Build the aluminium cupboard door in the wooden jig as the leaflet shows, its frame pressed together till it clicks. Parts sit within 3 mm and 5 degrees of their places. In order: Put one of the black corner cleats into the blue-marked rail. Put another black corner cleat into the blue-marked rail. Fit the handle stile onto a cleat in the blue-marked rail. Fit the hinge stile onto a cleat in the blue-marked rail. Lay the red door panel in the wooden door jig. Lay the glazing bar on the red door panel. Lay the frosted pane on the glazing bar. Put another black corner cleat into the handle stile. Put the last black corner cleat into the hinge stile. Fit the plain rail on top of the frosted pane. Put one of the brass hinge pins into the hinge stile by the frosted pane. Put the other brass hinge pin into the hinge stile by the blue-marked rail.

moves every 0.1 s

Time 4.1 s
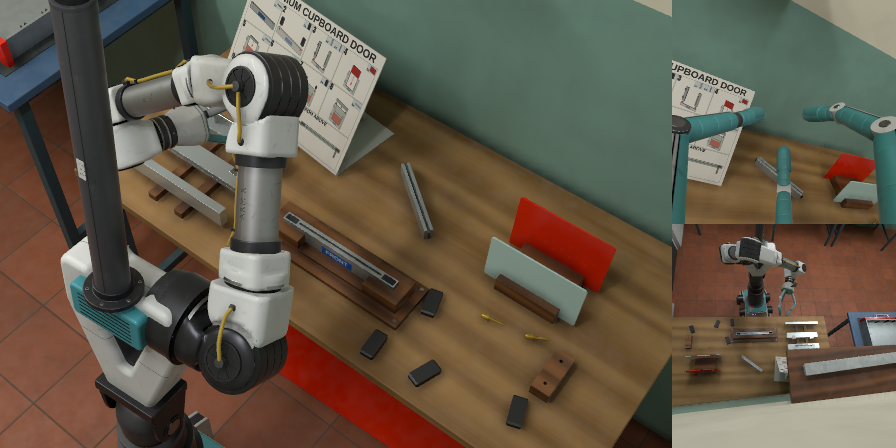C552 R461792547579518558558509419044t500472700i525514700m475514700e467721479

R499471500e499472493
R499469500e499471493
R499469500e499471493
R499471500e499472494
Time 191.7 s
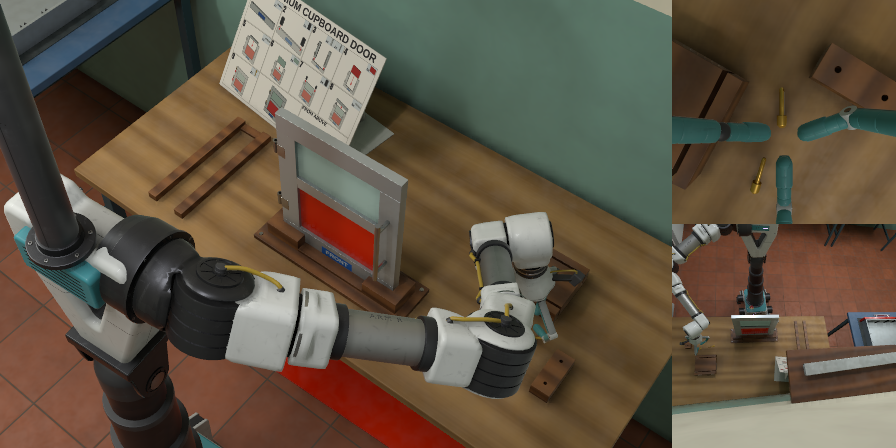C552 R588880477517598498438509422027t500481668i517510667m483510667e544769400

hold
hold
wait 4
R501509501e499504509
R503521502e497509515
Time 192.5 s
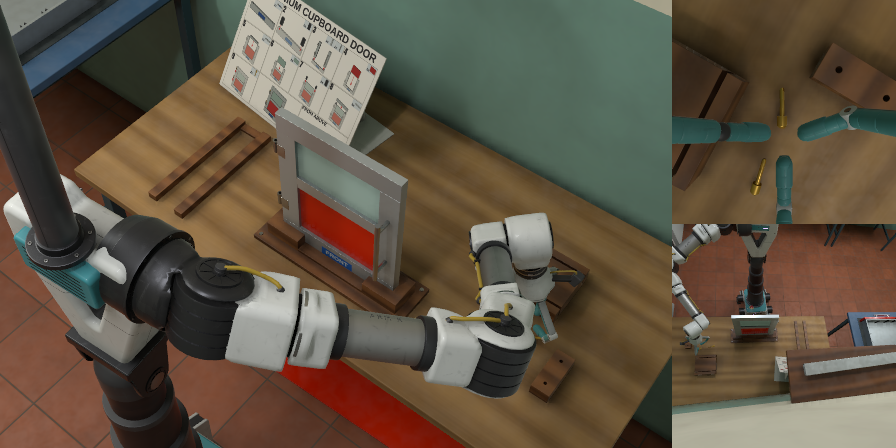C552 R588881477517598498438509422027t500481668i517510667m483510667e544770401

R503532502
R501535501
R500532500
R499527499
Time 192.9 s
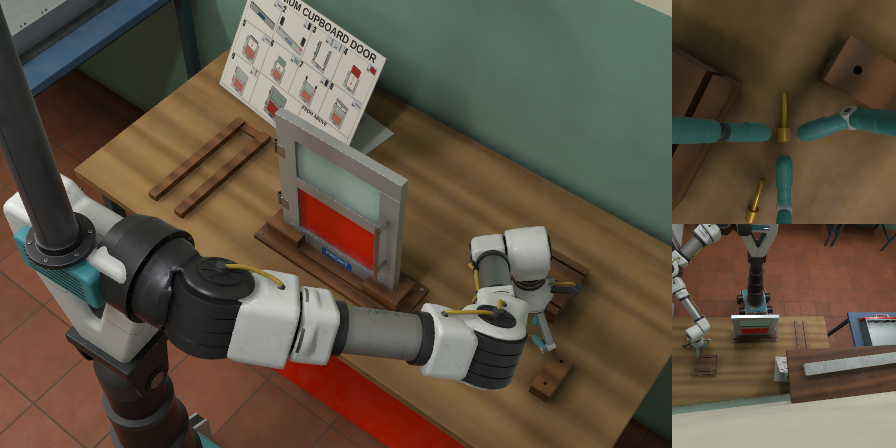C552 R589892477517599497438509422027t500481668i517510667m483510667e543774405

R498520499
R498513499
R499507499
hold
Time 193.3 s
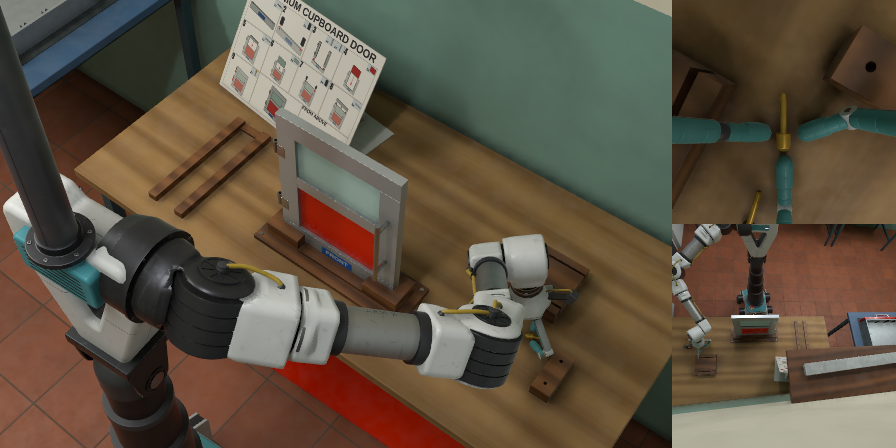C552 R589896477517598498438509422026t500481668i517510667m483510666e542777407

R499501500
hold
Rm499500502
Rm498500503
Rt500503500i498498500m500499502
Rt500505500i496497500m502498502
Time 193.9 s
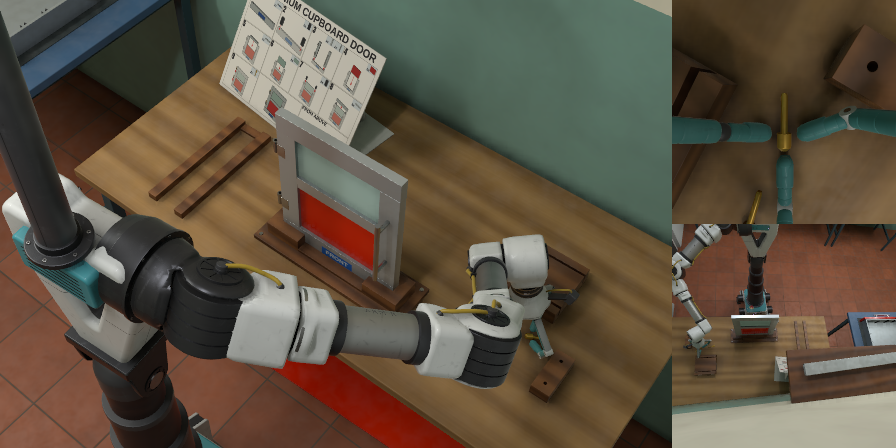C552 R589896477517599498438509422024t500482668i516509667m484510666e541777408

Rt500505500m503498502
Rt500505500i496498500m503498501
Rt500505500i496498500m503498501
Rt500505500i496498500m503498501
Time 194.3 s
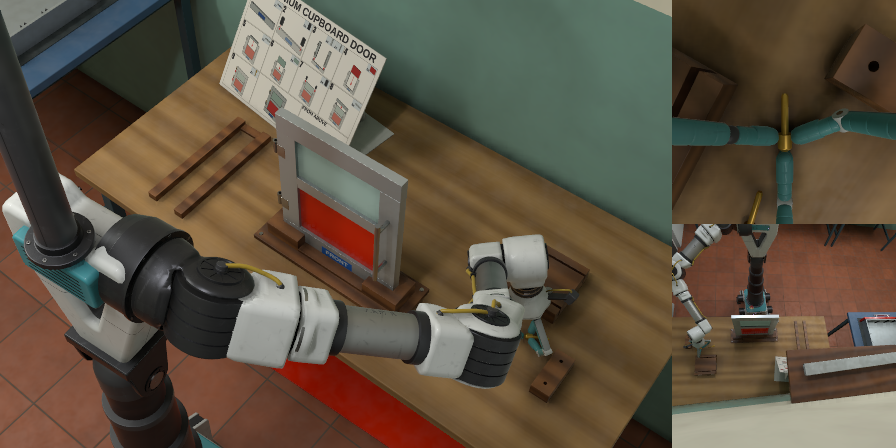C552 R589897477517598498438509422013t500488668i511507668m489507666e541777408

Rt500499500i501500500m503498502
Rt500499500i501500500m499500502
Rt500504498i497497498m501499500
Rt500507496i493496496m503498498
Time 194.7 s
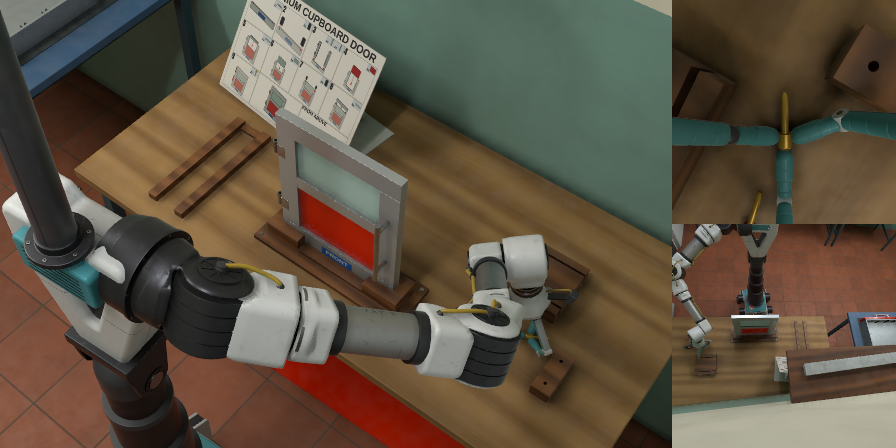C552 R589897477517598498438509422011t500489668i512507668m490506666e541777408

Rm504497498
Rt500505498
Rt500504499
Ri493495496
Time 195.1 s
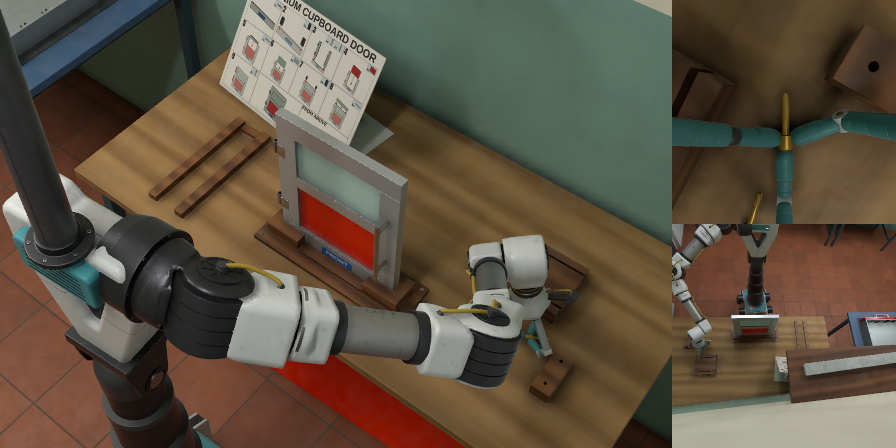C552 R589897477517598498438509422010t500490667i511507667m490506665e541777408

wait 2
R499496499
R499492499
R499487499
R499482500t500502499i495497497m502499499
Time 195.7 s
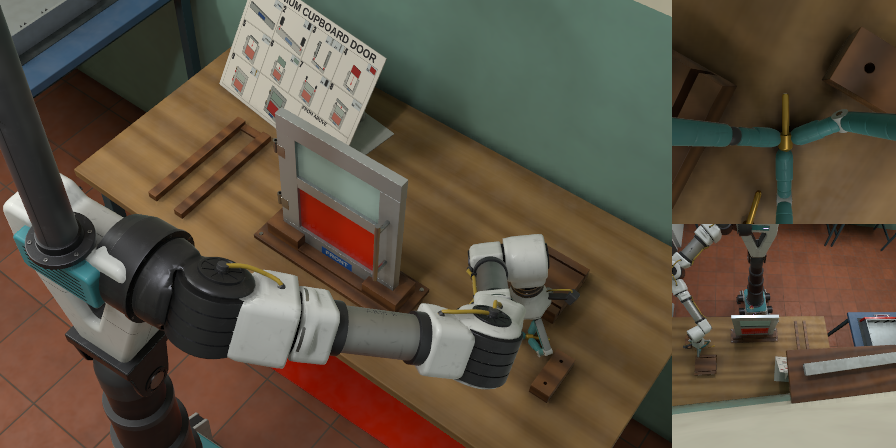C552 R589896477517598498438509422010t500490667i511507668m490506666e542776407

R498475500
R499467500499502499500m502500499
R502451502500510497500
R505436506500518494500
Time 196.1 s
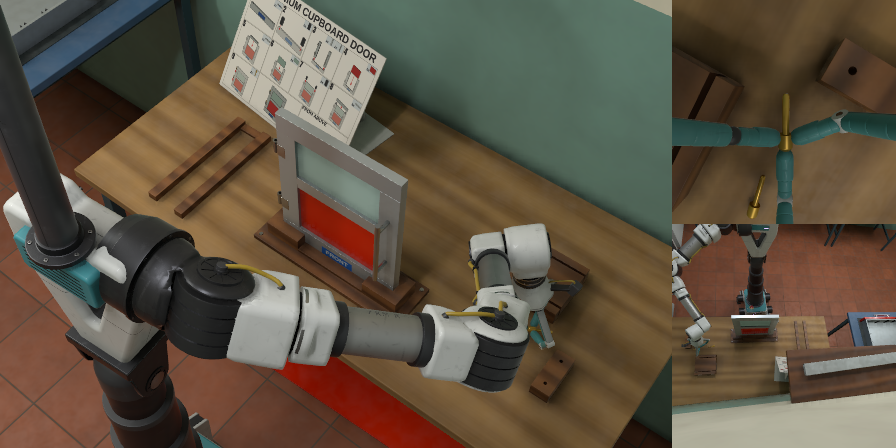C552 R589887477518598497437509423011t500490667i511507668m490507666e543773404

R509424508501524491500e507473493
R511419509501525491500e507472499
R514417509502525490500t500503499i494496496m503498499
R516417509503524490500m504498499
